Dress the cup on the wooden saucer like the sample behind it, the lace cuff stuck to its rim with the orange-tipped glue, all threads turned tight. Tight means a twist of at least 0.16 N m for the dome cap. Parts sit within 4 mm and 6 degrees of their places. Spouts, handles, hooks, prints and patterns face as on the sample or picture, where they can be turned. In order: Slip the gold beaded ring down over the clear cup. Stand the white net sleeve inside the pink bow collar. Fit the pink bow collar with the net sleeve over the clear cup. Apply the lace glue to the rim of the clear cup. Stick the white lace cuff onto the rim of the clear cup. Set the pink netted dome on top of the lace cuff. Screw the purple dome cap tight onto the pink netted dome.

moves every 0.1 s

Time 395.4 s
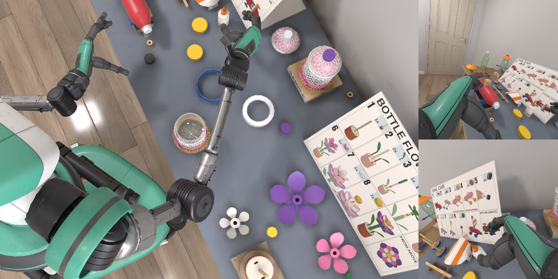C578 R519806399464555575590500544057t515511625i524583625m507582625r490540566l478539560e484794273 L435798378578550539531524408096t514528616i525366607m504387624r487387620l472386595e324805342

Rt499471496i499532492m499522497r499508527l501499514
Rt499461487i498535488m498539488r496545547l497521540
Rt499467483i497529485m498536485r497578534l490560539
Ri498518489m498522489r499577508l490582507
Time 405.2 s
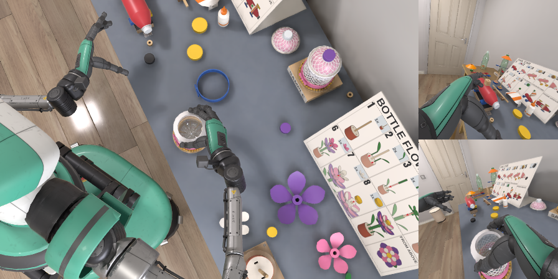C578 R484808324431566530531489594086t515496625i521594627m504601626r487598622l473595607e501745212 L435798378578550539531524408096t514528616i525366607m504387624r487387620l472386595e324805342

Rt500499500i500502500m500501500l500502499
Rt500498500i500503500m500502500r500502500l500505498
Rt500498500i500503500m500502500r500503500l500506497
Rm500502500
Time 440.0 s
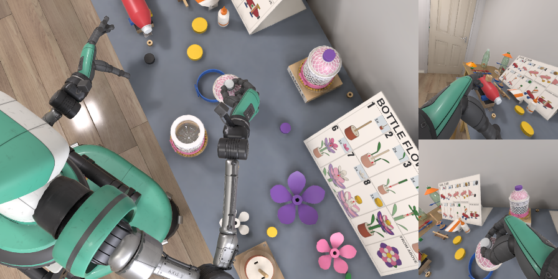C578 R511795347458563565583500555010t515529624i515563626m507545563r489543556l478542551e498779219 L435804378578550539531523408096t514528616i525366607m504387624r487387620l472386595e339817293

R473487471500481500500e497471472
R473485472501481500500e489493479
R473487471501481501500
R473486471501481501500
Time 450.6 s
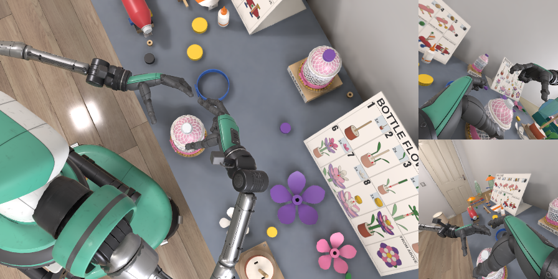C578 R489777319427563526532498595096t515488623i523605625m506606625r490540566l478539560e490780209 L471803336559517421419509442096t515514622i521392623m504391624r488391620l472394601e342788377

R501501500
R505503502501500498500
R511506505501500496500
R519511509502500494500e506502508
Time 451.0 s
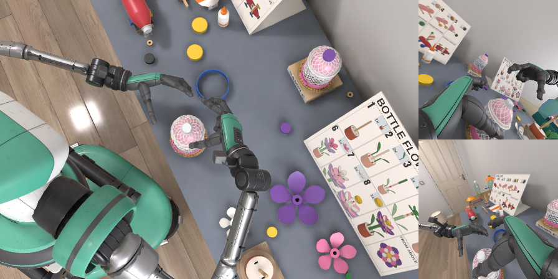C578 R492779320429566526532496595096t515488623i523605625m506606625r490540566l478539560e491779209 L471803336559517421419509441096t515514622i521392623m504391624r488391620l472394601e342788377

R527517512503500491500e507505514
R533523515502500489500e508506517
R538527517501499486500e510504519
R542533517500498483500e512503521
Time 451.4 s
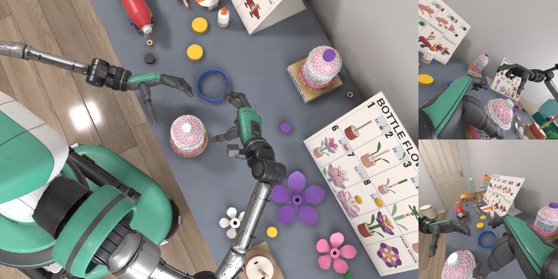C578 R508789326441576527529488595096t515488623i523605625m506606625r490540566l478539560e494781216 L471803336559517421419509441096t515514622i521392623m504391624r488391620l472394601e342788377

R545537517499497481500e512502522
R546539515497497479500e513499523
R547538512496496478500e512496522
R547537507494495478500e512494521
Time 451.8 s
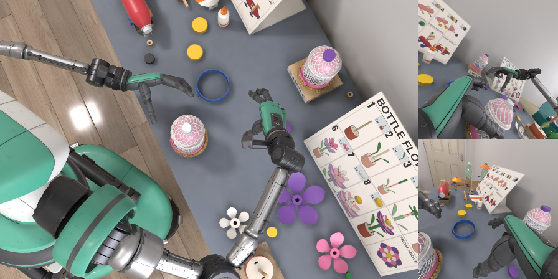C578 R528805331464591520519486597096t515488623i523605625m506606625r490540566l478539560e500781225 L471803336559517421419509441096t515514622i521392623m504391624r488391620l472394601e342788377

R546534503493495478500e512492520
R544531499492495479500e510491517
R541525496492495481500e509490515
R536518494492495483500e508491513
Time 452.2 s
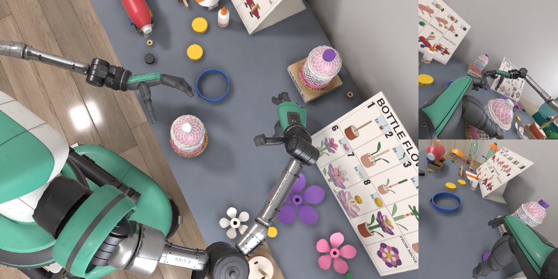C578 R547818329489599507509494599096t515488623i523605625m506606625r490540566l478539560e504778233 L471803336559517421419509441096t515514622i521392623m504391624r488391620l472394601e342788377

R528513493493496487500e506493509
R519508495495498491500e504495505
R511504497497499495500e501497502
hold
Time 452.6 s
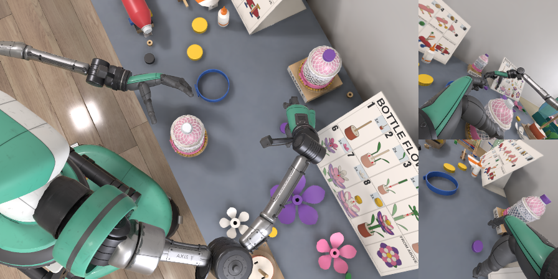C578 R555821327500600500506500600096t515488623i523605625m506606625r490540566l478539560e506776236 L471803336559517421419509442096t515514622i521392623m504391624r488391620l472394601e342788377

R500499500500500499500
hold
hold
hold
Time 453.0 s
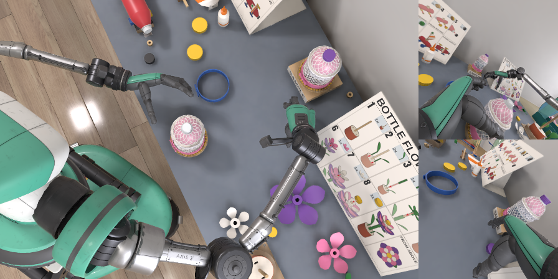C578 R555821327500600500506500600096t515488623i523605625m506606625r490540566l478539560e506775236 L471803336559517421419509441096t515514622i521392623m504391624r488391620l472394601e342788377

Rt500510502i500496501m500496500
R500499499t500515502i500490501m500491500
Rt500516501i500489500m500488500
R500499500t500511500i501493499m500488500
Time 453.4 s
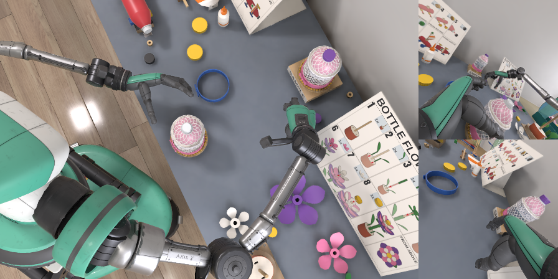C578 R555820327500600500506500600074t515504625i523593626m506595625r490540566l478539560e506775236 L471803336559517421419509442096t515514622i521392623m504391624r488391620l472394601e342788377

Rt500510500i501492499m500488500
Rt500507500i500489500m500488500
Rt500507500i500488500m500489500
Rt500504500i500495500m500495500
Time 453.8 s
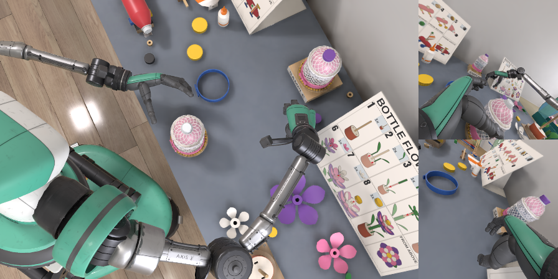C578 R555820327500600500506500600052t515513625i524580625m506580625r490540566l478539560e506775236 L471803336559517421419509442096t515514622i521392623m504391624r488391620l472394601e342788377

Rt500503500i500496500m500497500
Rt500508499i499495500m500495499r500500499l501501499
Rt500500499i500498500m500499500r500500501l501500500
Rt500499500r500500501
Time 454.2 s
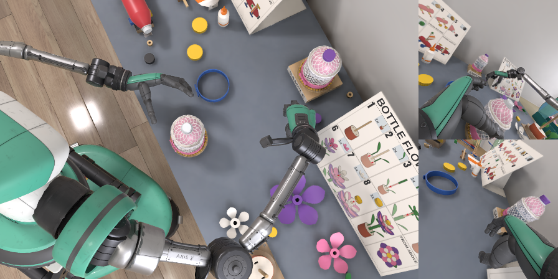C578 R555820327500600500506500600045t515517624i523577626m506577625r490540566l479539560e506775236 L471803336559517421419509442096t515514622i521392623m504391624r488391620l472394601e342788377

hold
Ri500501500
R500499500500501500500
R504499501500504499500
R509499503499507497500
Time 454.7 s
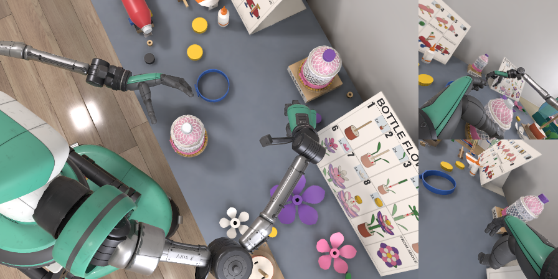C578 R556820327501600500508500600047t515516624i524578625m506578625r490540566l479539560e506775236 L471803336559517421419509442096t515514622i521392623m504391624r488391620l472394601e342788377

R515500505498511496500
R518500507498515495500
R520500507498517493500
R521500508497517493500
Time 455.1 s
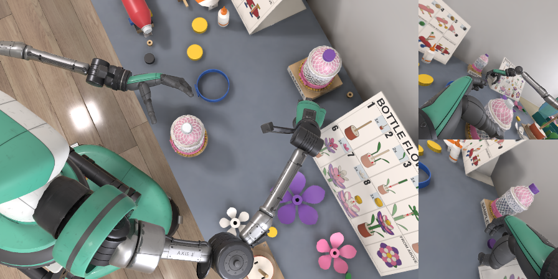C578 R564820329508600496531502595048t515516624i524578625m506578625r490540566l479539560e507775239 L471803336559517421419509441096t515514622i521392623m504391624r488391620l472394601e342788377

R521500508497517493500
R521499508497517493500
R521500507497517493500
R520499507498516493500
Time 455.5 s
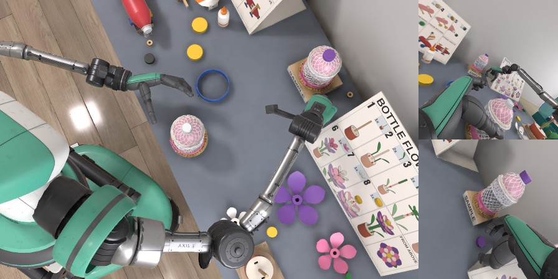C578 R574820332515598489553502585048t515516624i524578625m506578625r490540566l479539560e507777246 L471803336559517421419509441096t515514622i521392623m504391624r488391620l472394601e342788377

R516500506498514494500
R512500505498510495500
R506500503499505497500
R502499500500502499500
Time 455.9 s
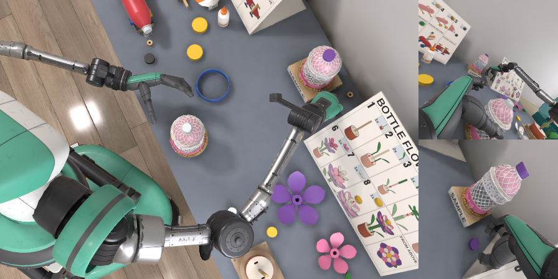C578 R578820334519597485564500577048t515516624i524578625m506578625r490540566l479539560e507777252 L471803336559517421419508441096t515514622i521392623m504391624r488391620l472394601e342788377

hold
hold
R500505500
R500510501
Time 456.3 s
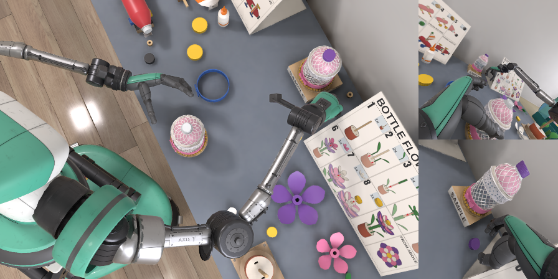C578 R578821333518597485564500577048t515516624i524578625m506579625r490540566l479539560e507777252 L471803336559517421419509442096t515514622i521392623m504391624r488391620l472394601e342788377

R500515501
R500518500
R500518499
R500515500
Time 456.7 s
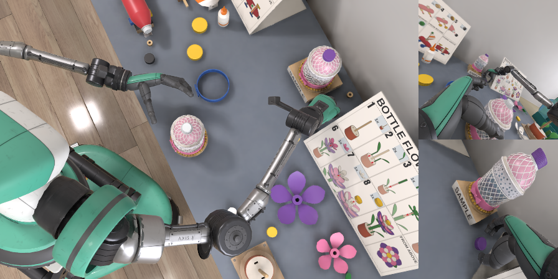C578 R578828334518597485564500577048t515516624i524578625m506579625r490540566l479539560e506780253 L471803336559517421419509441096t515514622i521392623m504391624r488391620l472394601e342788377

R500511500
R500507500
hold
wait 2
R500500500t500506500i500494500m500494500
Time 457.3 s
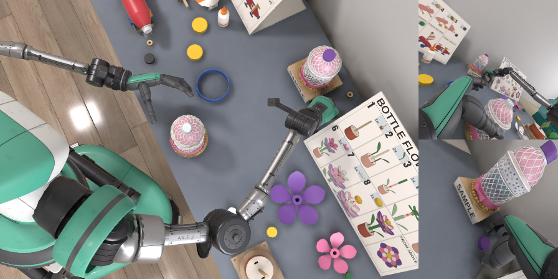C578 R579831334519597485564500577048t515516624i524578625m506579625r490540566l479539560e506781253 L471803336559517421419509441096t515514622i521392623m504391624r488391620l472394601e342788377

Rt500511500i500489500m500489500
Rt500512500i500488500m500488500
Rt500501500i500498500m500499500
Rt501505499i500497499m500497499r500500499l500501499
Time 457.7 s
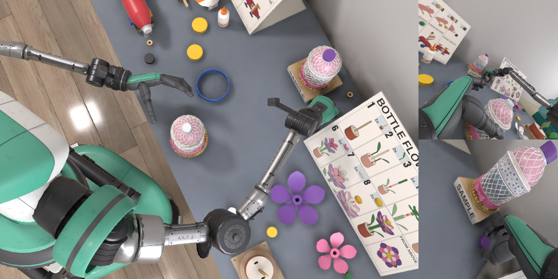C578 R579831334519597485564500577028t515525625i524569626m506568626r490540566l479539560e506781253 L471803336559517421419509441096t515514622i521392623m504391624r488391620l472394601e342788377

Rt501513496i499493498m500494497r500500497l500500498
Rt502522494i499488497m500489496l500500497
Rr500500497l501500497
Rt502518495r500500497
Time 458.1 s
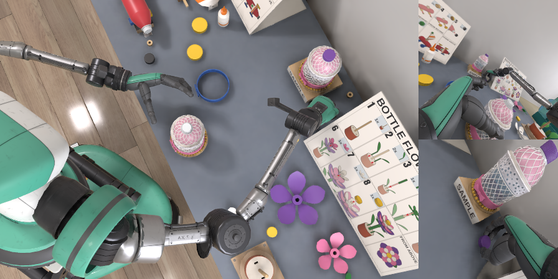C578 R579831334519597485564500577024t515528624i524568625m506566624r490540563l479539556e506781253 L471803336559517421419509442096t515514622i521392623m504391624r488391620l472394601e342788377

Ri498489497r500500497l501501498
R499497500r500500497l500500498
R498492500r500500497l500500498
R494484499500499500500
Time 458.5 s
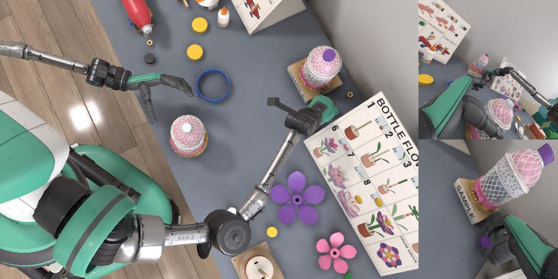C578 R578829334519597485563500577024t515528624i524568625m506566624r490540559l479539554e506780253 L471803336559517421419509442096t515514622i521392623m504391624r488391620l472394601e342788377

R487475500r500501498l500501498
R480470499500496500500
R474468497500492500500
R469471495500488500500r500501498l500501499e504485474
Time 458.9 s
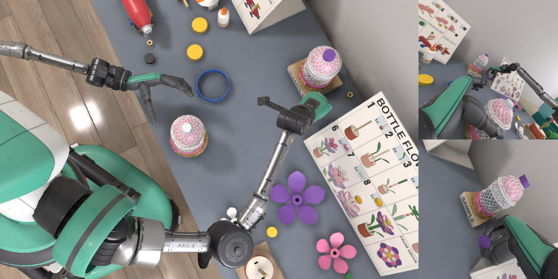C578 R569817333520597487557499582024t515528624i524568625m506566624r490541558l479540552e507777246 L471803336559517421419509442096t515514622i521392623m504391624r488391620l472394601e342788377

R467474494500484500500
R466476493500482501500
R465477492500480501500r499502499l500501499
R465476493500480501500
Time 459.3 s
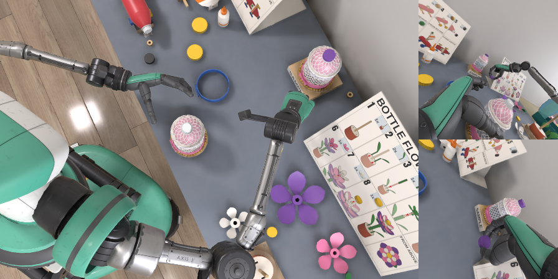C578 R555807331524597492534499594024t515528624i524567625m506566624r490542556l478542551e507770235 L471803336559517421419509442096t515514622i521392623m504391624r488391620l472394601e342788377

R465476493500480501500
R466477493500480501500
R466477492500480501500
R466477492500480501500
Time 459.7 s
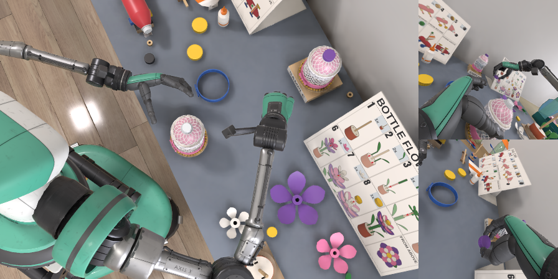C578 R540798328525597498506500600024t515528624i524567625m506566624r490543556l478542551e507763226 L471803336559517421419509442096t515514622i521392623m504391624r488391620l472394601e342788377

R466476493501480501500
R466476493501481501500
R466476493500481501500
R466477493500480501500
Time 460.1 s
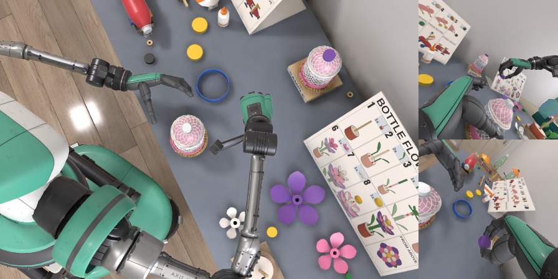C578 R526789326524597505478500598024t515528624i524568625m506566624r490543556l478542551e506755220 L471803336559517421419509442096t515514622i521392623m504391624r488391620l472394601e342788377

R467477493501480500500
R471479494501483500500
R477483495500486501500
R485489497500491501500
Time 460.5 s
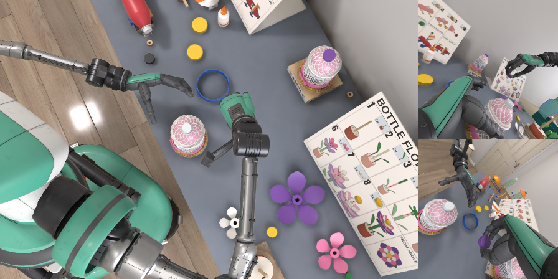C578 R514781324522597511457500590024t515528624i524568625m506566624r490543556l478542551e505750218 L471803336559517421419509442096t515514622i521392623m504391624r488391620l472394601e342788377

R493495499500496501500
hold
hold
hold
R499500501 L499500501 B500500499
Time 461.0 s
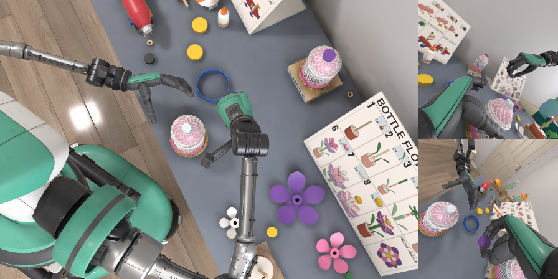C578 R513781324522597511455500589024t515528624i524568625m506566624r490543556l478542551e505750218 L471803336559517421419509442096t515514622i521392623m504391624r488391620l472394601e342788377

R499500503500499500500 L498500502 B500500497
R498500506 L497500504500499500500 B499500495
R498499508500498500500t501519494i498488497m500492498 L497499505 B499500492
R497499509500498500500 L496499506500498500500 B499500490
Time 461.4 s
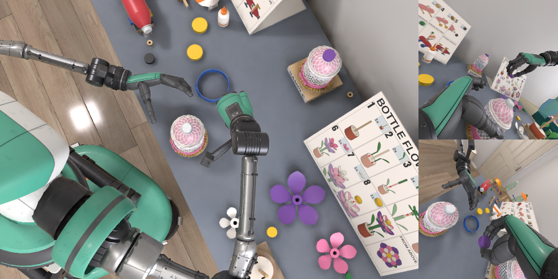C578 R513781324521597511455500589024t515528624i524567625m506566624r490543556l478542551e505755219 L471803336559517421419508442096t515514622i521392623m504391624r488391620l472394601e342787378

R496499511500498500500 L495499507500497500500 B499500488
R495500513500497500500 L494501509500497500500 B499500487
R494500515500496499500 L493500510500497500500 B498501484
R494500517500496499500 L493499511500497500500 B498501482
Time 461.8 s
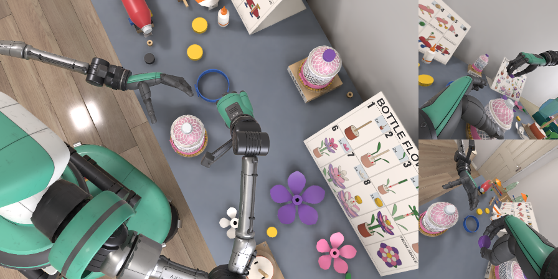C578 R513781324522597511455500589024t515528624i524567625m506566625r490543556l478542551e505762222 L471803337559518421419508442096t515514622i521392623m504391624r488391620l472394601e342788378

R493499518500497500500 L492499512500496500500 B498500481
R493499519500496500500 L491500513500496500500 B498500480
R493500520501496500500 L491501513500496500500 B498500479
R492500521501495500500 L490499514500495500500 B498500477
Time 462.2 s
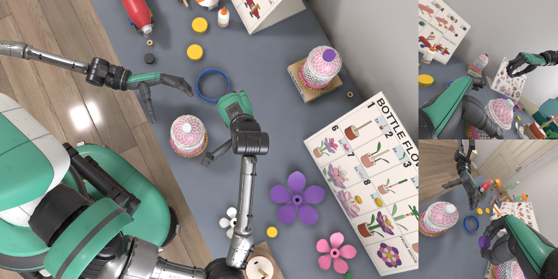C578 R513781324522597511455500589024t515528624i524567625m506566625r490543556l478542551e504767224 L471803337559518421419508442096t515514622i521392623m504391624r488391620l472394601e342789378

R491499522500495500500 L489499515500495500500 B498500476
R492499523500495500500 L490500515500495500500 B497501476
R492500523500495500500 L490500515500495499500 B497501476
R491500523500495500500 L489500516500495499500 B497500475
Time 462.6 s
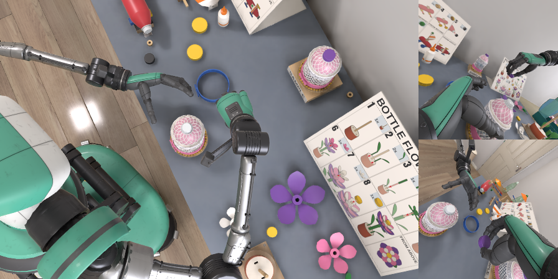C578 R513781324521597511455500589024t515528624i524567625m506566625r490543556l478542551e502771226 L471803337559518421419509441096t515514622i521392623m504391624r488391620l472394601e341791378

R491499523500495499500 L489500516500495500500 B497500475
R492499523501495499500 L490499515499495500500 B498500475
R491500523501495500500 L490500515499495500500 B498501476
R492500523500496500500 L490500515500496500500 B498501476
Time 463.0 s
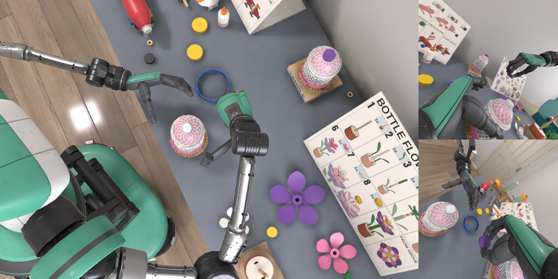C578 R513781324522597511455500589024t515528624i524567625m506566625r490543556l478542551e499772228 L471803337559517421419508441096t515514622i521392623m504391624r488391620l472394601e341791378

R492500522500496500500 L490500514500496500500 B497501477
R492499520500496500500 L491499513500496500500 B497500478
R493499518501496500500 L492500512500496500500 B498500479
R494499517501496500500 L492499512500496500500 B498500481
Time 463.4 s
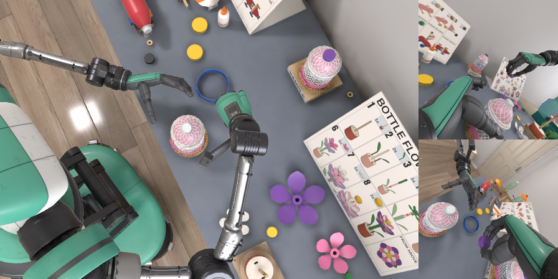C578 R513780324522597511455500589024t515528624i524567625m506566625r490543556l478542551e496772229 L471803336559518421419508442096t515514622i521392623m504391624r488391620l472394601e342791378

R494500517500496500500 L493500512500496500500 B498500482
R494500516500497500500 L493500511500497500500 B498500484
R495499513500497500500 L493499508500497499500 B499500485
R496500511500497500500 L495499507 B499500488
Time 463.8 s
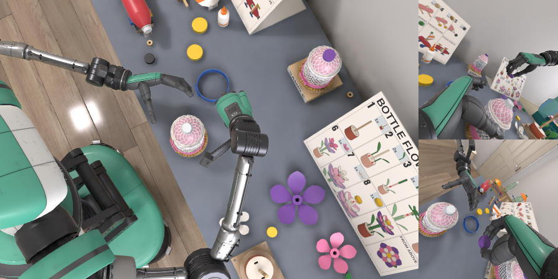C578 R513781324521597511455500589024t515528624i524567625m506566625r490543556l478542551e494772229 L471803336559518421419509442096t515514622i521392623m504391624r488391620l472394601e342791378

R497500510 L496500506500498500500 B499500490
R497500508 L497500506500498500500 B499501492
R498499505501499499500 L497500504 B499501494
R498499503t503518495 B500500496
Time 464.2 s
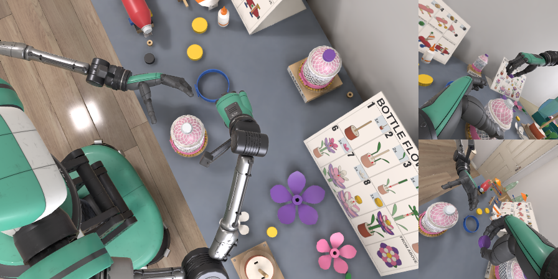C578 R513781324522597511455500590024t515528624i524567625m506566625r490543556l478542551e493772229 L471803336559517421419509442096t515514622i521392623m504391624r488391620l472394601e342790379

R499500502500499500500
hold
R501500500
hold
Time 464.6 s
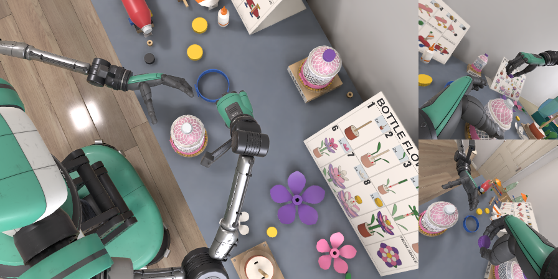C578 R514781324522597511455500589024t516528624i524567625m506566625r490543556l478542551e493772229 L472803336558517421419509442096t515514622i521392623m504391624r488391620l472394601e342790379

hold
hold
hold
R497500499500496500500 L503501496
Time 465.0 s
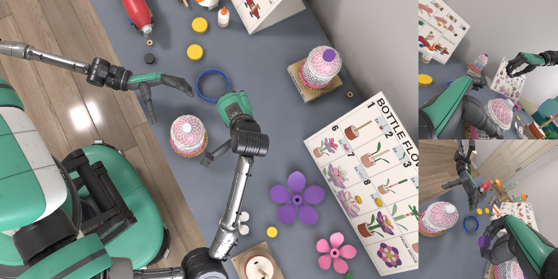C578 R514781324522597511454500589024t516528624i524567625m506566625r490543556l478542551e493772229 L472803336558517421419509442096t515514622i521392623m504391624r488391620l472394601e342790379

R493500499500492500500 L506503491
R489500498500488500500 L509505486500499500500
R487500497500485500500 L512506482
R485500497501483500500 L514505480
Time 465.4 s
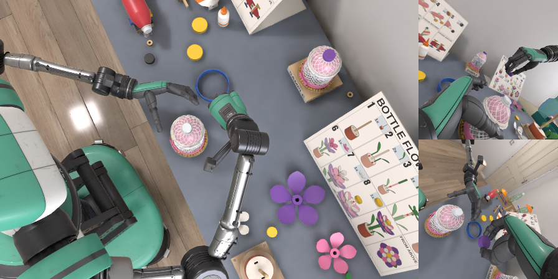C578 R509781323520597515439500579024t516528624i524567625m506566625r490543556l478542551e492773230 L476805330559517421419509442096t515514622i521392623m504391624r488391620l472394601e345798373

R484501497500482500500t501519494 L514503480
R484501497500481500500 L513502482
R485501497500481500500 L512501485
R485500497500482500500 L509500489
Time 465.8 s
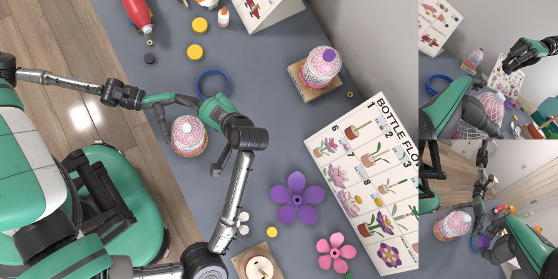C578 R502781323515597520420500560024t515528624i524567625m506566625r490543556l478542551e492773233 L481806323559517421419509442096t515514622i521392623m504391624r488391620l472394601e351807365

R484501497500482500500 L505500493
R484501498500482501500 L502500497
R484501498500482501500
R485500497500482500500 L500499500
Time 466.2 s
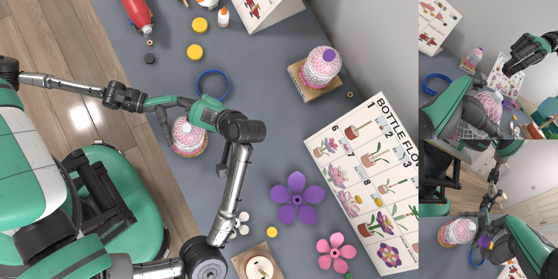C578 R495782322509597523407500537024t515528624i524567625m506566625r490543556l478542551e492773236 L482806321559517421419509442096t515514622i521392623m504391624r488391620l472394601e352808363

R485500497500482500500
R485500498500482500500
R484501498500482500500e502493507
R484501498500482500500e504488503
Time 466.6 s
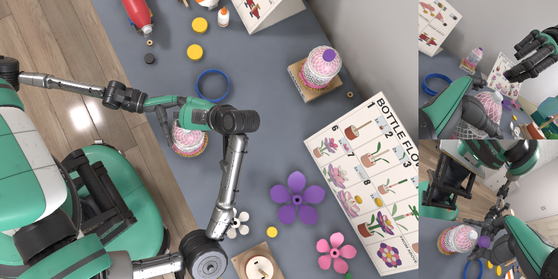C578 R489782321503597524401500511024t515528624i524567625m506566625r490543556l478542551e492772240 L482806321559517421419509441096t515514622i521392623m504391624r488391620l472394601e352808363

R486501497500483500500e504487503
R489500498500486500500e502490504
R492500499500490500500e501493503
R495500499e501496502
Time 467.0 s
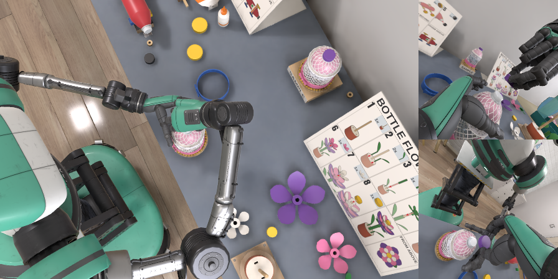C578 R484783320499597525400500493024t515528624i524567625m506566625r490543556l478542551e493768241 L482806321559517421419509441096t515514622i521392623m504391624r488391620l472394601e352808363

hold
hold
hold
R500501500 Lt500494502i500505502m500506501r500504501l500504503
R500502500e501496497 Lt500488502i500511502m500511501r500509501l501509505
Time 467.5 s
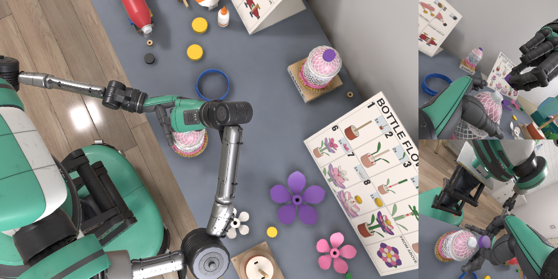C578 R484783320498597524400500493024t515528624i524567625m506566625r490543556l478542551e493768241 L482806321559517421419509441096t515511623i521395624m504395625r488394621l472396603e352808363

R500504500e502494496 Lt500488502i500511502m500511501r500509501l501509505
R500504500e502495496 Li500509500m500511500r500511501l500509504
R499505500e501499498 Lt500492500i500510500m500512500r499513500l500510503
R500505500e501499498 Lt500489500i500511500m500512500r499512500l500510502
